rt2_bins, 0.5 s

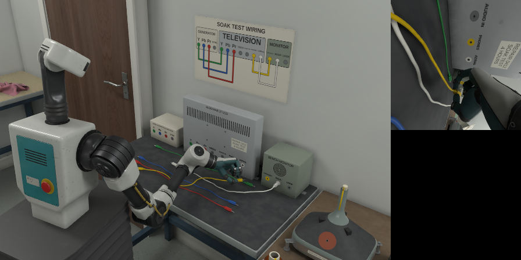R 546 -401 823, -16 -78 -60, 97 -23 3, 0, tips 16 37 105, 24 56 108, 6 46 62, -10 43 55, -22 42 50. Base. Camera -692 -798 1703, 81 39 -44, 44 -90 0

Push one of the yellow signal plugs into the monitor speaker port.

0 127 116 140 131 140 172 255 130 128 128 128 128 128 128 128 128 128 129 129 128 128 128 128 128 128
